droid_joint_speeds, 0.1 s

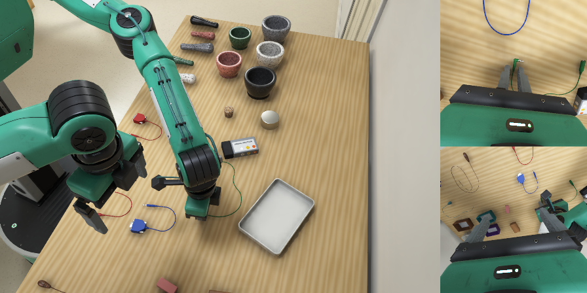R joints 97 34 -86 83 -85 98 -130, 667 -191 1064, 0 0 -100, 0 100 0, 110. L joints 83 -8 -106 34 98 -76 57, 743 -51 818, -1 1 -100, -25 97 1, 17. Torso joints 615. Camera 943 -374 1579, -26 55 -79, 91 42 0

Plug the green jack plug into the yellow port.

[0.00, 0.00, 0.00, 0.00, 0.00, 0.00, 0.00, 0.00, -0.02, -0.04, 0.01, -0.09, 0.00, -0.01, -0.05, 0.85, 0.000]
